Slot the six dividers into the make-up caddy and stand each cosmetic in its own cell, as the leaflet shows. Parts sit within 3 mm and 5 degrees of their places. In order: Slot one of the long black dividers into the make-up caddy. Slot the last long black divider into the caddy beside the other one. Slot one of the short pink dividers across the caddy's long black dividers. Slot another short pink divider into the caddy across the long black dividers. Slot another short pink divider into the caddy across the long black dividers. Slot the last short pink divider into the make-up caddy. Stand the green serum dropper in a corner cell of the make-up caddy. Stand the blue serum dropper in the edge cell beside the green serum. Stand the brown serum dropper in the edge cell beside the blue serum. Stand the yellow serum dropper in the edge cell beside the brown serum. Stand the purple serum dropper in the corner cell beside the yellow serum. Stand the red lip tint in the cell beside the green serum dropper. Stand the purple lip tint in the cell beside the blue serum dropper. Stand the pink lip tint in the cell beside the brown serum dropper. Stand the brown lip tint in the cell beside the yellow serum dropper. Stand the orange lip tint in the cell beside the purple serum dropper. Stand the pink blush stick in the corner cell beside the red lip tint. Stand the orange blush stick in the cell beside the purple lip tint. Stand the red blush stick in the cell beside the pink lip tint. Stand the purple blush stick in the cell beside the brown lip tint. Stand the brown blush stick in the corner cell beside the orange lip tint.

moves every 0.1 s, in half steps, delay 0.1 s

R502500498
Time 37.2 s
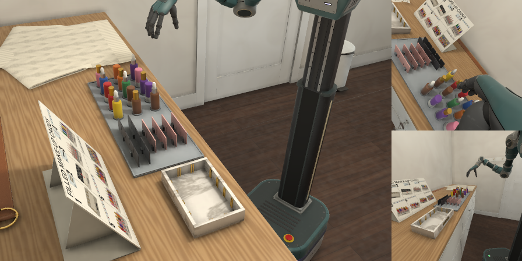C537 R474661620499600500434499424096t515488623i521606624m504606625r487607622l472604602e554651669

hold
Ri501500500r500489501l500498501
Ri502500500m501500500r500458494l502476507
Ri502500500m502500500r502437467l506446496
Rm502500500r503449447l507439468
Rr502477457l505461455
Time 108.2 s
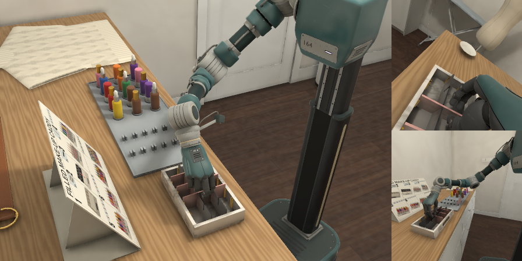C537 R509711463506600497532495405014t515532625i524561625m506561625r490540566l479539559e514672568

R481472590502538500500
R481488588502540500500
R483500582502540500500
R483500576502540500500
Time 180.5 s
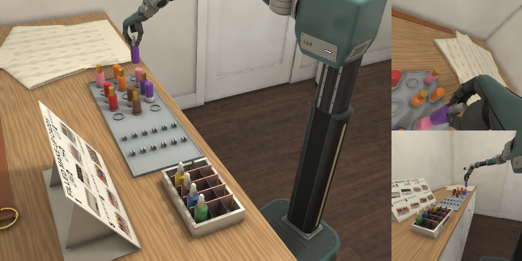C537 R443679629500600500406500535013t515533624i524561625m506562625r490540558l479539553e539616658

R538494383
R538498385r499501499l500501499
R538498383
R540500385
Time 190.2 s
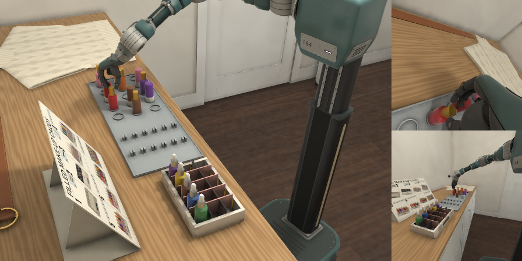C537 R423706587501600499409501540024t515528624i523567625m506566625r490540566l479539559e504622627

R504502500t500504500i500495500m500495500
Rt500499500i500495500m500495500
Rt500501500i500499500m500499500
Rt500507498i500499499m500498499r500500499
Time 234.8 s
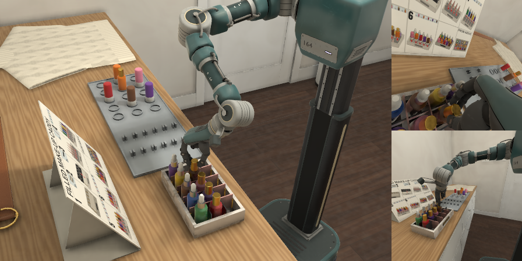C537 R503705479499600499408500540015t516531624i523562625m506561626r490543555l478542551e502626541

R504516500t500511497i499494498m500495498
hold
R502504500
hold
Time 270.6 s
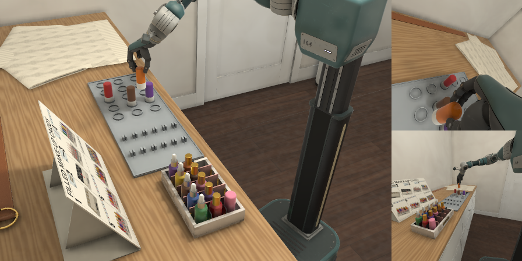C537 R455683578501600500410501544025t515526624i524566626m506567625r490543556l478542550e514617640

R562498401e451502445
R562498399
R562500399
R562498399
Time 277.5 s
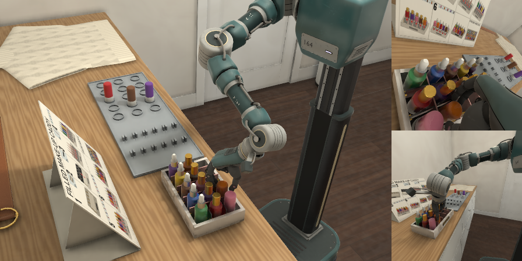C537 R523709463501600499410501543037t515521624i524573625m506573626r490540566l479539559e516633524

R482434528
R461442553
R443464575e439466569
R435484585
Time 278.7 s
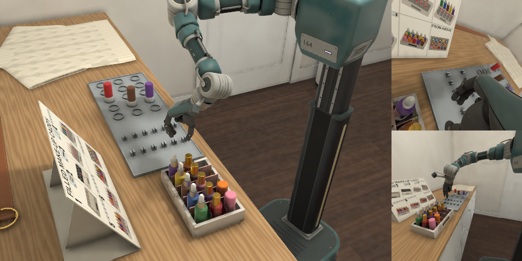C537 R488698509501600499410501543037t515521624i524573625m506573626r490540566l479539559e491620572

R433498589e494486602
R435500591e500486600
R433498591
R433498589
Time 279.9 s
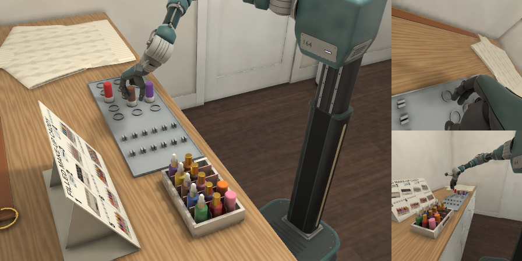C537 R445698564501600499410502543037t515521624i524573625m506573626r490540566l479539559e501616622

R435496589e521498538
R435496589e516496528
R433496589
R435498589
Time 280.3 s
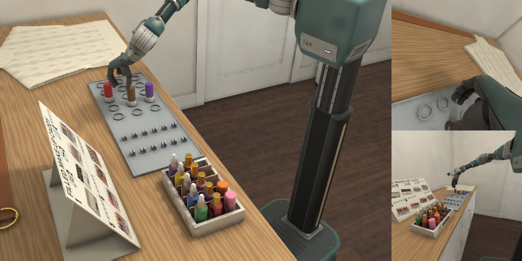C537 R431697582501600499410501543037t515521624i524573625m506573626r490540566l479539559e505616629

R435504589
R439510585
R451526567
R467534543
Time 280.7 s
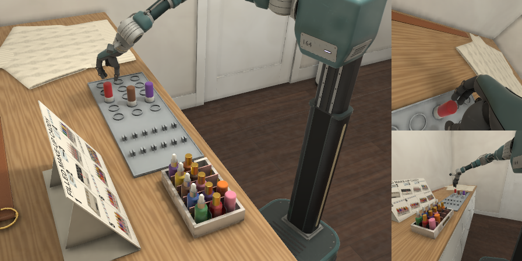C537 R418700599501600499410501543037t515521624i524573625m506573626r490540566l479539559e506617630

R488528520
hold
R504498500
hold
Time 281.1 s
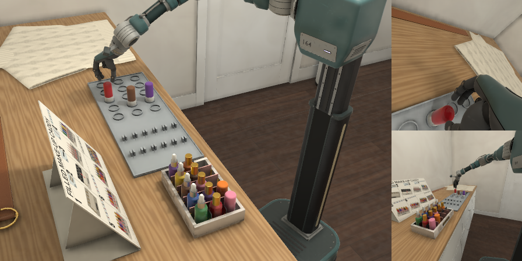C537 R416704602501600499410501543037t515521624i524573625m506573626r490540566l479539559e505618628

hold
R504510498
R506522498
R506530498e488506482
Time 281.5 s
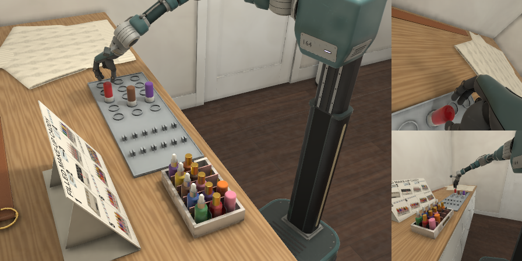C537 R417706602501600499410501543037t515521624i524573625m506573626r490540566l479539559e504619628

R506528498t500503500i500497500m500496499e486504480
R504518500t500505500i500495500m500494499e492502486
R504510500i500495500e496506492
Rt500504500i500495500m500496500
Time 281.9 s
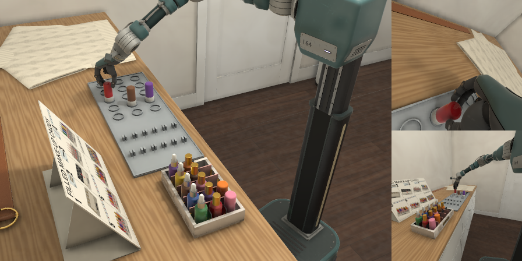C537 R417711602501600499410501544029t515524624i524569625m506568625r490540566l479539559e503619626

Rt500499500i500497500m500496500
Rt501504499m500499499
Rt501510498i499496499m500498499r500500497l500501498
Rt502516496i499495498m500496498l501500497
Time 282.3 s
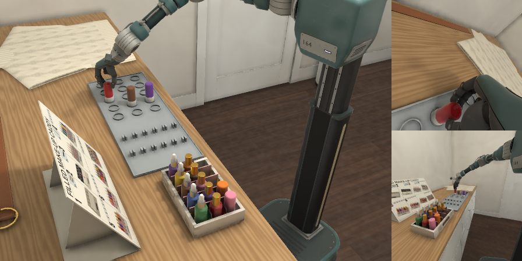C537 R417711602501600499410501544027t515525624i524567626m506567625r490540565l479539559e503619625

Ri499494498r500500497l501501497
Rt501514497i499492498m500494498r500500497l501501498
R504496500t501513497r500500497l500500498
Rr500500497l500500498
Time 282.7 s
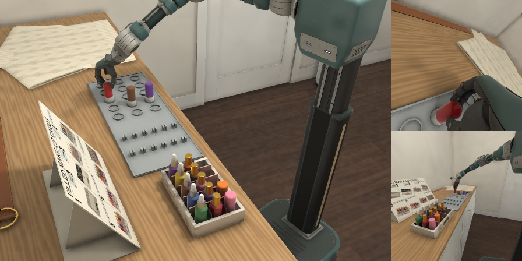C537 R417711602501600499410501544026t515527624i524567625m506567625r490540561l479540555e503619626

Rr500500497l500500498
hold
Rr500501498l500501498
hold
R504486498
R506464498r499501499l500501499
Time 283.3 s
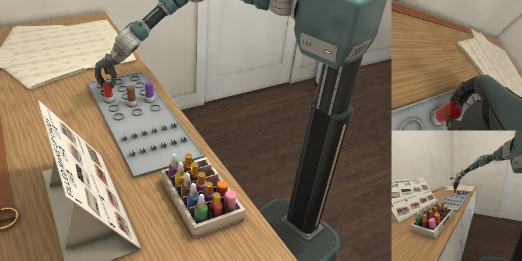C537 R417711602501600499410501544026t515527624i524567625m506567625r491541558l479541552e503619626

R510436492
R520412482
R533406465r500501499
R547416447
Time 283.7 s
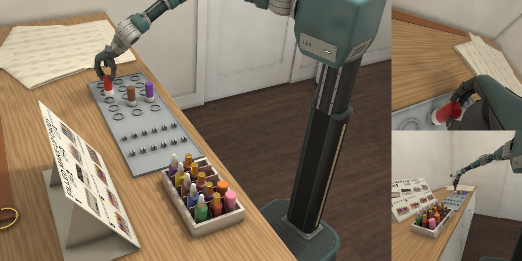C537 R419697599500600499410501544025t515527624i524567625m506567625r490542557l478542551e507616632

R557436429
R565452419
R569466413e494490490
R573476413e488490482
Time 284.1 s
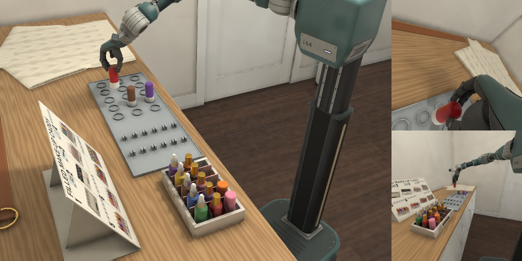C537 R430685585500600499410500543025t515527624i524567625m506567625r490542556l478542551e508614633

R573484411e482492474
R573490409e479492468
R573494409e473492458
R573496409e471494452
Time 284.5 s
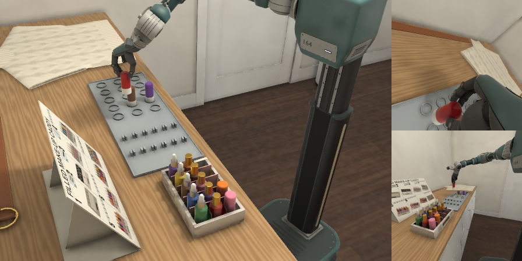C537 R444682567500600499410500543025t515527624i524567625m506567625r490542556l478542551e504612627

R575500411e471494448
R573500409e469496439
R573498409e469496431
R573498409e469496421
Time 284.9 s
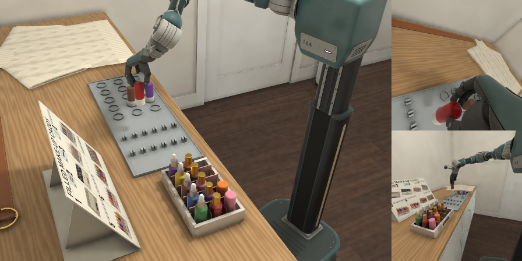C537 R458682549500600499410501543025t515527624i524567625m506567625r490542556l478542551e497611615

R573498411e473496422
R575498411e475496412
R573498411e481500410
R573498411e486500402
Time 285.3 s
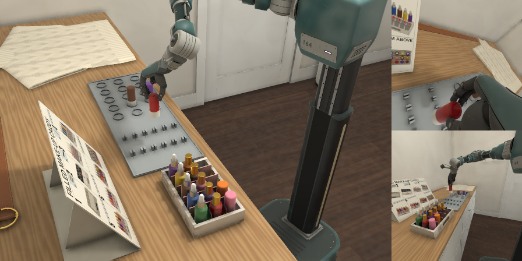C537 R473681531501600500410501543025t515527624i524567625m506567625r490542556l478542551e492610597

R573502413
R573494411
R575498411
R575500411e508508396
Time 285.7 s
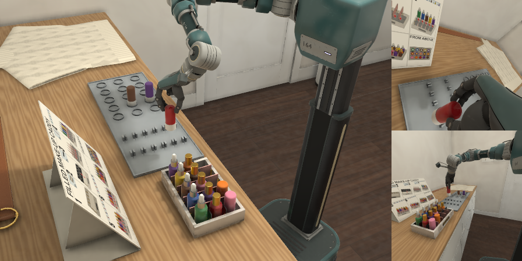C537 R487682513501600500410501544025t515527624i524567625m506567625r490542556l478542551e491612576

R575500409e518488388
R573500411e526482388
R573502411e532492394
R573504413e540486397
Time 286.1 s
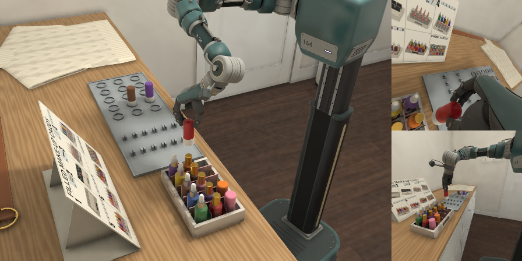C537 R501682495501600500410501544025t515527624i524567625m506567625r490542556l478542551e495610553

R573518415e548496397
R569532419e552516403
R557548433e543536427
R537558457e531540450
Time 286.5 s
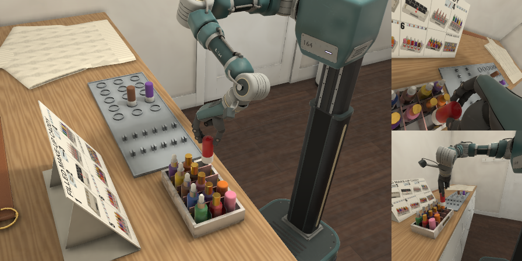C537 R515687477501600500410501544025t515527624i524567625m506567625r490542556l478542551e505612534

R518550480t500513497r500501499
R508526496
R504506500498498500500
hold
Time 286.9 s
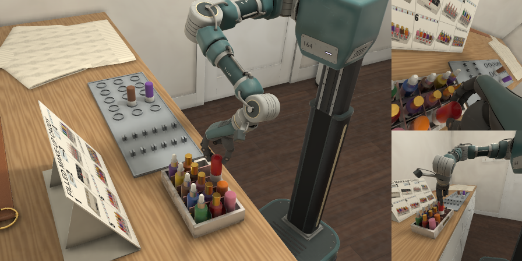C537 R518695473501600500410501544026t514526624i524567625m506567625r490543556l478542551e507617531

R502498500
hold
hold
R502502500500502502500
R502506500
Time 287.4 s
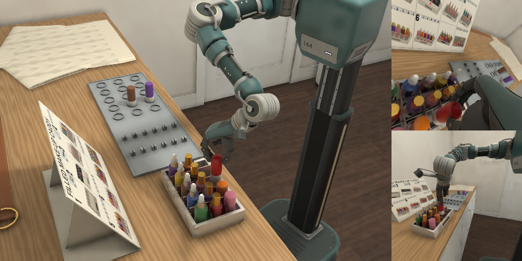C537 R518695473501600500410501543026t514526624i524567625m506567625r490543556l478542551e507617531

R502514500
R502520500
R502528500
R502536500
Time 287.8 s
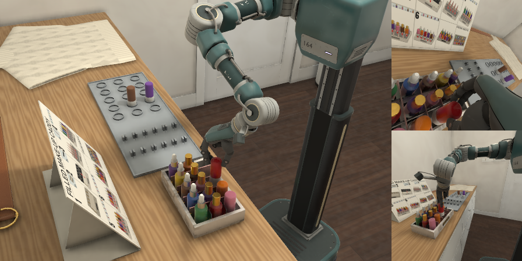C537 R518699473501600500410501544025t514526624i524567625m506567625r490543556l478542551e508619530

R502544500
R502546500
R502540500
R502530500
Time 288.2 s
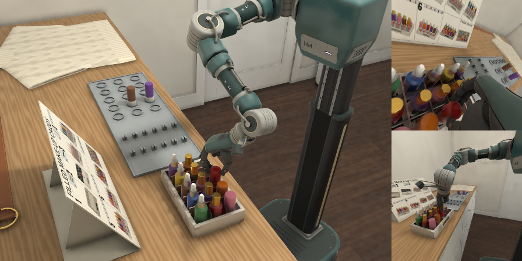C537 R518708473501600500410501544026t514526624i524567625m506567625r490543556l478542551e509625530

R502518500
R504512500t502513497e506502494
hold
hold
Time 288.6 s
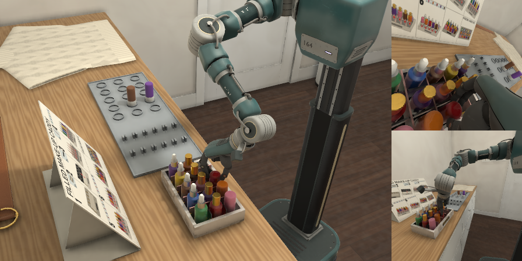C537 R518711473501600500410501544026t514526624i524567625m506567625r490543556l478542551e510626529

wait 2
Rt501507499i499496499m500497499
Rt499500500i500499500m500499500
Rt500499500i500501500m500501500
Rt500499500i500502500m500502500
Rt500498500i500503500m500503500
Rt500498500i500503500m500503500
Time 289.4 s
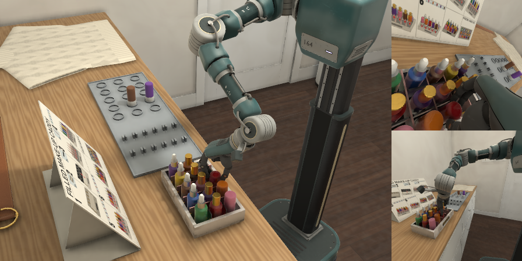C537 R518711473501600500410501544031t514524624i524570626m506569625r490543556l478542551e510626529

Rt500497500i500503500m500503500
Ri500503500r500499502l500500502
Rt501498500m500502500r500498506l500499503
Rr500499505
Rr500497504l501498505
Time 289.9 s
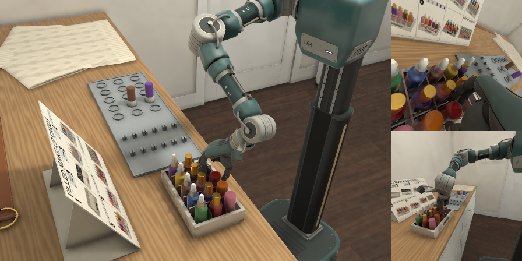C537 R518711473501600500410501544037t515521624i524573626m506572625r490541560l478541554e510626529

Rr500498504l500499503
Rl500500503
Rl500500502
Rr500501502
R502494500
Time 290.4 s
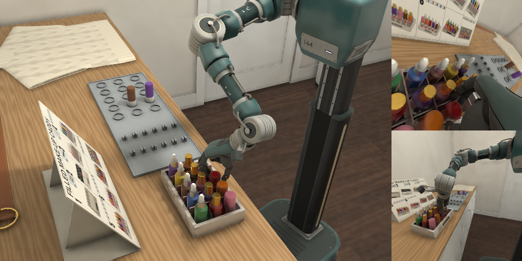C537 R518711473501600500410501544037t515521624i524573626m506573625r490539564l478540558e510626529

R502470502l501500501
R498444506
R485436534l500499501
R471448566
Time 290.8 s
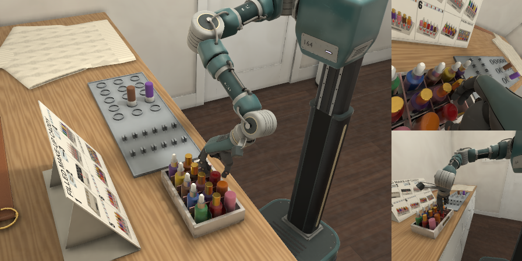C537 R517704474501600499410501544037t515521624i524573626m506573625r490540566l479540559e507621532

R459468591e449462577
R454486601
R454498603
R454498603
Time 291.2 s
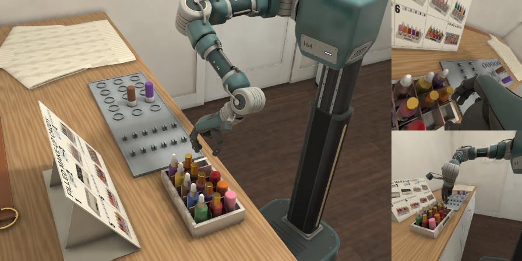C537 R509698492501600499410501544037t515521624i524573626m506573625r490540566l478539560e496615550

R454500603e468482600
R454500603
R454500603
R454500603
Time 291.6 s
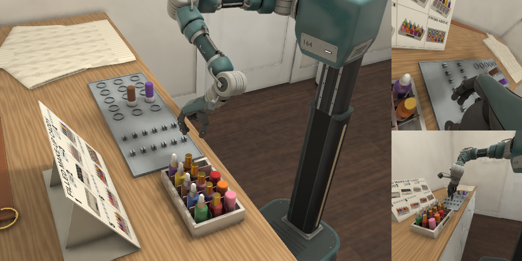C537 R499698514501600499410501544037t515521624i524573626m506573625r490540566l478539560e491612572

R452498603
R454498603m500501501e506506626
R454498605
R454498605e526514636
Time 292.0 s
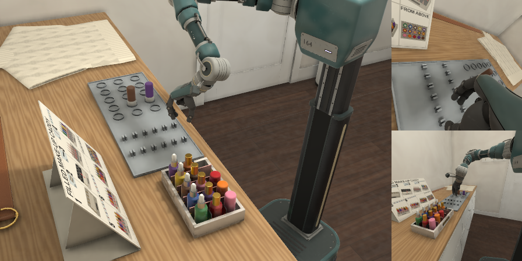C537 R490698535501600499410501544038t515521624i524573626m506573625r490540566l478539560e492612597

R454498603e536518633
R454500605502500500500e546514625
R454500603
R454496603
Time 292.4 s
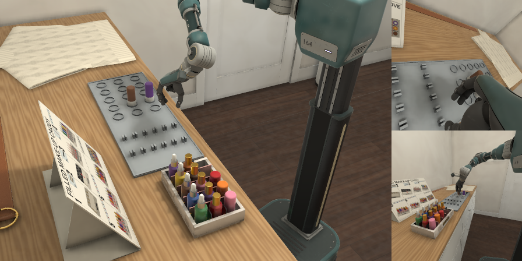C537 R480698556501600499410501543038t515521624i524573626m506574626r490540566l478539560e501615623

R454498603
R454498603
R452498603
R454498603
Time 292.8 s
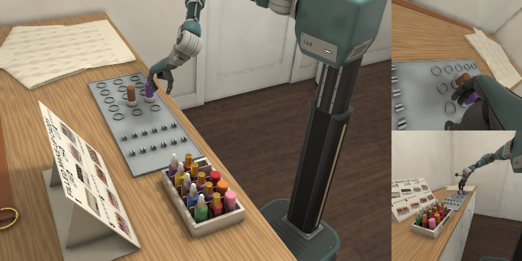C537 R470698577501600499410501543038t515521624i524573626m506574626r490540566l478539560e515616641

R454502603
R456508599
R465522579
R477532556
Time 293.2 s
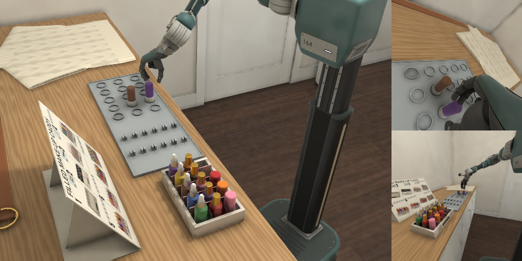C537 R460699597501600499410501543038t515521624i524573626m506574626r490540566l478539560e526617651

R490526526
R498510508
hold
hold
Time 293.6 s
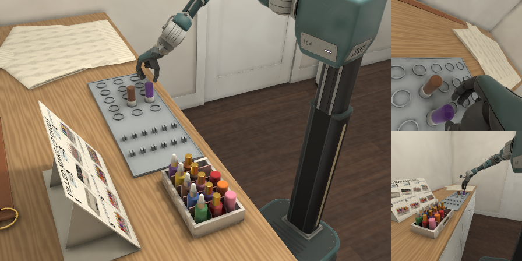C537 R458703603500600499410501543038t515521624i524573626m506574626r490540566l478539560e526617651

R504512500
R502524500
R502530498
R502526498t500503500i500497500m500496500
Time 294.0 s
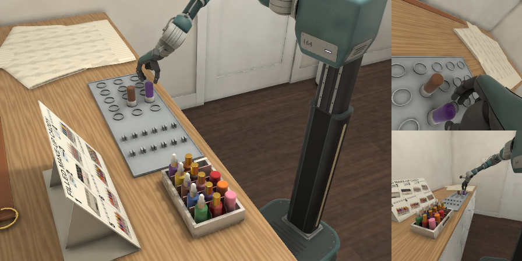C537 R458707603500600499410501543038t515521624i524573626m506574626r490540566l478539560e524617649

R504520498t500505500i500494500m500494500
R504512500m500494500
Rt500504500i500494500m500494500
Rt500499500i500499500m500494500
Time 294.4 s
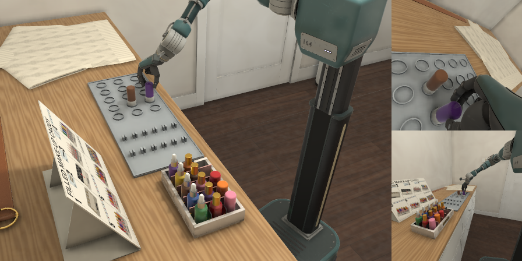C537 R458711603500600499410501544029t515525624i524568626m506568626r490540566l478539560e523617648

Rt500503499i499498499m500498499
Rt501510498i499496499m500497498r500500498l501501498
Rt501514497i499494499m500497498r500500497
R502486500t501510498i499495499l501501497
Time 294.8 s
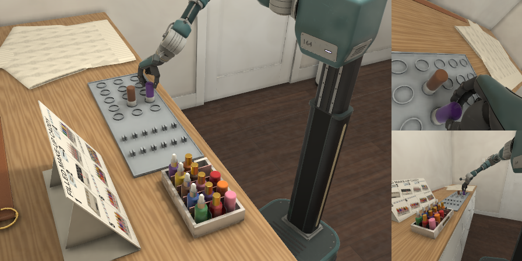C537 R458711603500600499410501544027t515525624i524567625m506567625r490540565l479539559e523617648

R502462498t500510498i499494498m500495498r500500497
R510438484r500500497l500500498
R523424460r500500497l500500498
R535430433t501512497m500495498r500500497l500500498
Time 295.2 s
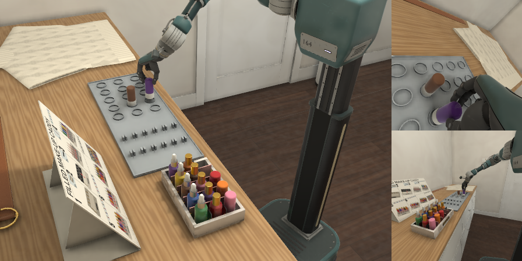C537 R459702601500600499410501543026t515526624i524567625m506566625r490540561l479540556e526617651

R543450411t501513497i499493499m500494498l500501498
R548472399t502514497r500501497l500501498
R550486395l500501498
R552492393i499492498m500493498l500501498
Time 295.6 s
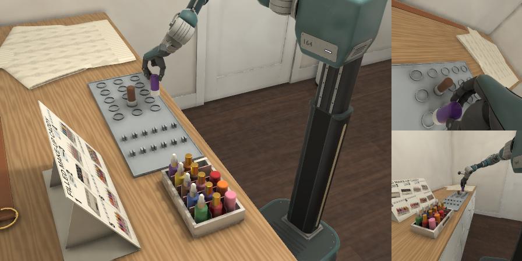C537 R467693583500600499410500543026t515526624i524567626m506566625r490541558l478541553e517617643

R554498393r499501499l500501498e429496423
R552500395e429494411
R552498395e434492401
R552498395r500501499
